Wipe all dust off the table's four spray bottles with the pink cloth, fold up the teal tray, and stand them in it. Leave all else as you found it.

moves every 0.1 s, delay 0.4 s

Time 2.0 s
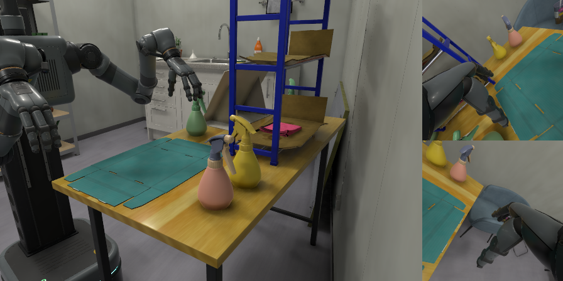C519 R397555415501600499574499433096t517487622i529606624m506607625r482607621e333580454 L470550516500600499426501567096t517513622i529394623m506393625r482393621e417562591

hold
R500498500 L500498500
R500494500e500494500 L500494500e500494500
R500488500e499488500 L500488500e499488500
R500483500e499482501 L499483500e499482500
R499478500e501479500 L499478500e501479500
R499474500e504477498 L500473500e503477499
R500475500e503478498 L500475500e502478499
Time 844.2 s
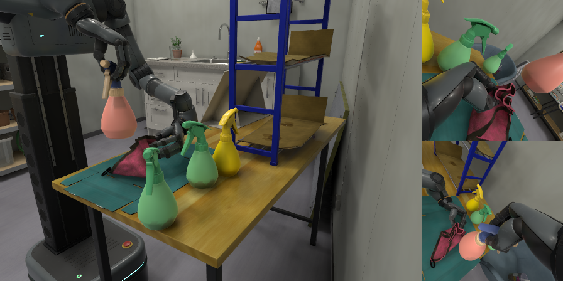C519 R437521439500600500600500495011t516529623i524558625m506556624r487552620e331469400 L453578457422522442439490578002t514472623i523453624m506452625r488455620e423541572

R499516500504471500500 L501494498502500496500
R499525501502464500500 L501494498502500496500
R500533502501460500500 L501495498502500497500
R500539503501459499500 L502495498502500497500
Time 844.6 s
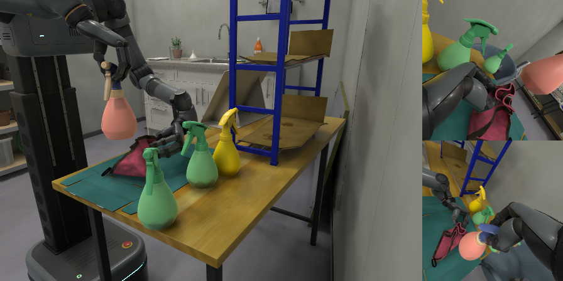C519 R437522440499600503600500505011t516529623i524558625m506556624r487552620e330469400 L453577457422524442439489578002t514472623i523453624m506452625r488455620e423541572

R499545503500459499500 L502495498502500497500
R498547503500461499500 L501494498502500496500
R498541504500468500500 L501494498502500496500
R499531503500477500500 L501494498502500497500
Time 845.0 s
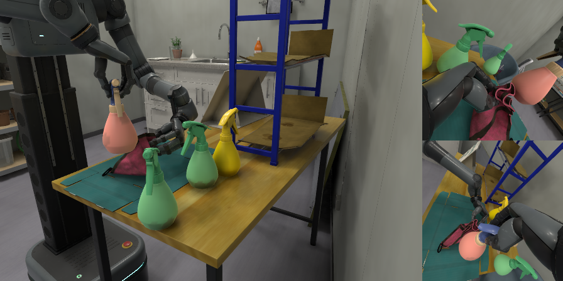C519 R437537440496600505579500561011t516529623i524558625m506556624r487552620e336473400 L454575456424530443438490578002t514472623i523453624m506452625r488455620e424540574

R499520502500487500500e513509504 L501495498502500497500
R499513501 L500494498502500497500
R499508499 L500494498502500496500
R499506499 L499495498
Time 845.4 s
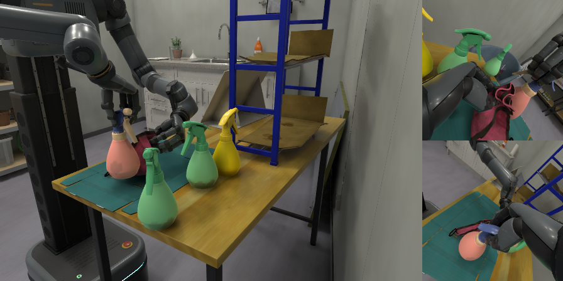C519 R437553442495600503545500589011t516529623i524558625m506556624r487552620e345483401 L454573455425535444437491578002t514472623i523453624m506452625r488455620e425539575

R500504500 L495500495501500498500
R500504500 L490506492
R500504500 L486508489
R500503500 L484508489
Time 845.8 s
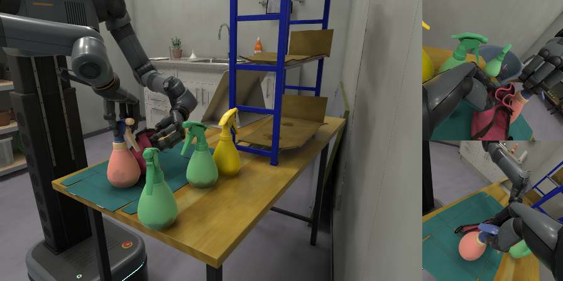C519 R436559442495600503538499592011t516529623i524558625m506556624r487552620e349487403 L454570454427541445437492577002t514472623i523453624m506452625r488455620e426538575

L486508490
L487508490
L490506492
L492505494
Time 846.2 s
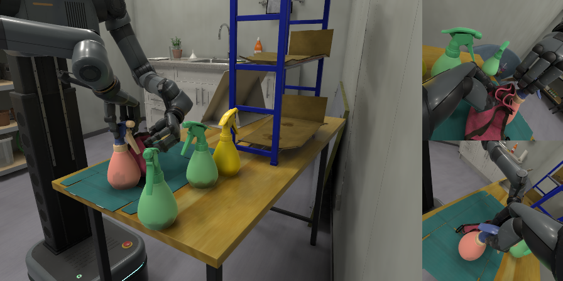C519 R437560442495600503538500592011t516529623i524558625m506556624r487552620e349487403 L449573450428542445437492577002t514472623i523453624m506452625r488455620e424540573

L495503497
Lt505481495i499510496
L498500499t505478493i499512494m500507496
Lt505474492i499514494m500508496r500501499
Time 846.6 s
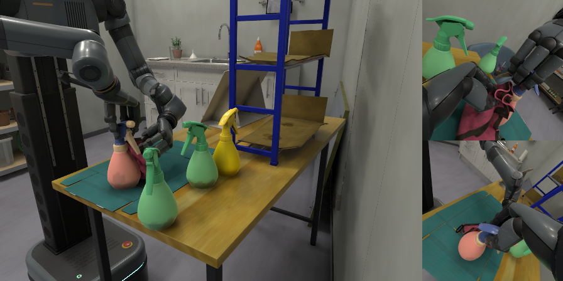C519 R436560442495600503538500592011t516529623i524558625m506556624r487552620e349487403 L445576447428542445437492577002t514472623i523453624m506452625r488455620e423541571

Lt506470489i499514493m500509495
L499501499499501500500t506468488i499515492
L502503496496505497500t507466486i499518490m500510494r500501500
L504503492494509494500t507465485i498519490m500511494
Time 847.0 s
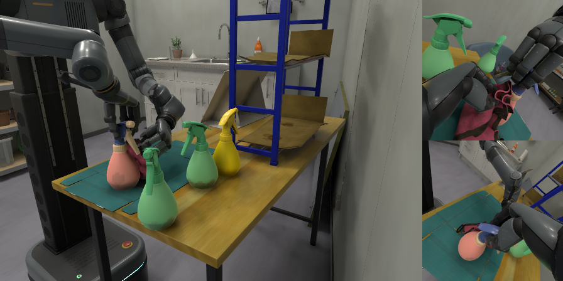C519 R436560442495600502538500592011t516529623i524558625m506556624r487552620e349487403 L445576447428542445437492577002t514472623i523455623m506453624r488455620e422541571

Rr500497499 L501497491494509493500
L497490493496506494500
L495490498500501497500
L494493502504496501500
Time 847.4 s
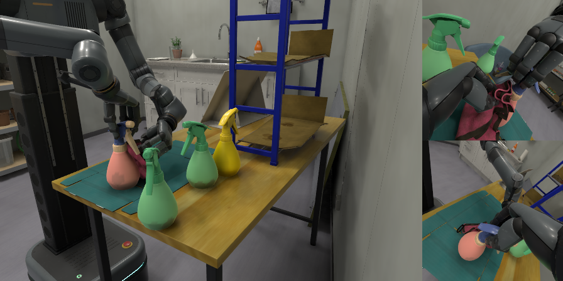C519 R436560442495600502538500592011t516529623i524558625m506556624r487552620e349487403 L445577445426543448442499581001t514471623i523453624m506453625r488457619e425540568

L495495504506493503500
L496496503505494502500
L497496498500500498500
Rt505537484i498478491m500488495r500496498 L500498494495507495500
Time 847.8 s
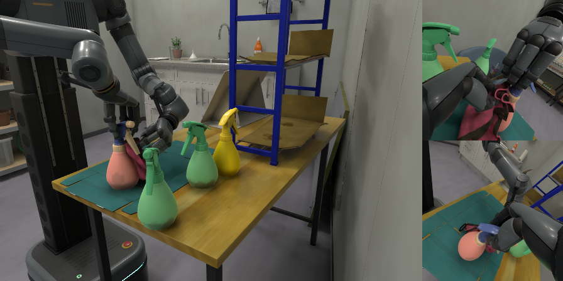C519 R436560441495600502538500592011t516529623i524558625m506556624r487553621e349487403 L444573444427546450444501583001t514471623i523454623m506453625r488457619e426540568

L504508493493508498500
L507516496494506502500
L504513501499500504500
L499506505503495505500
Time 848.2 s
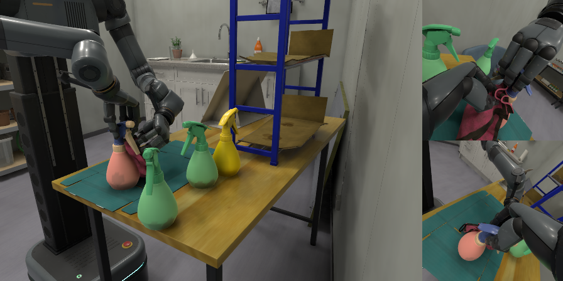C519 R436560441495600502538500592011t516529623i524558625m506556624r487553621e349487403 L443572444429548449442500581001t514471623i523454623m506453625r488457619e425540570

L496503507505492505500
L495500505506492504500
L494493501504496500500
L493486496502501496500
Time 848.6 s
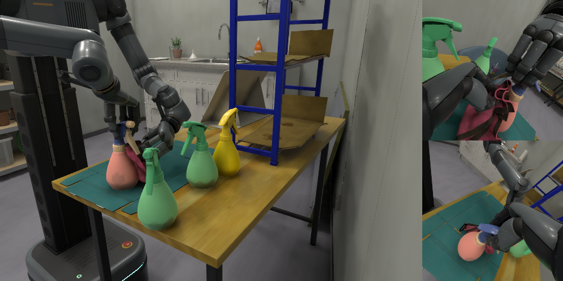C519 R436560441495600503538500592011t516529623i524557625m506556625r487552620e349487403 L445576444425543449444502583001t514471623i523454623m506453625r488457619e428539567

L496490493497506494500
L500499492492510494500
L505509494493507499500
L507515498497502504500
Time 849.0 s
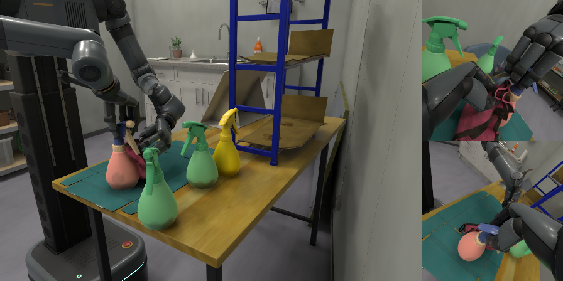C519 R436560442495600503538500592011t516529623i524557625m506556625r487552620e349487403 L444575445428545447439496579001t514471623i523454623m506453625r488457619e425540570

L502510502502497505500
L496501504505494503500
L492496505507493502500
L492494504506493502500
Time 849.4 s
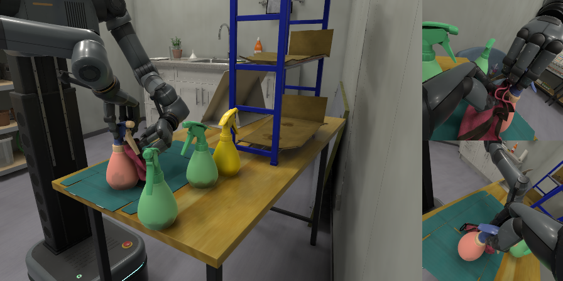C519 R436560441495600503538500592011t516529623i524557625m506556625r487552620e349487403 L445576443425543450447505585001t514471623i523454623m506453625r488457619e429538566

L494494500501498499500
L498494495497504495500
L500495493495507494500
L500496494495507495500
